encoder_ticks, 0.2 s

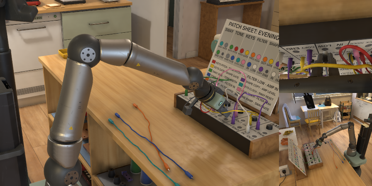R joints -10 9 -21 107 26 22 -29, 627 -67 88, 70 0 -71, 1 100 0, 10. Torso joints 269. Base. Camera -234 -982 677, 45 80 -39, 87 -49 0
1936,2153,1813,3265,2347,2299,1714,10,269,0,0,2048

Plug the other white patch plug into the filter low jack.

1943,2160,1819,3271,2359,2291,1702,0,269,0,0,2048
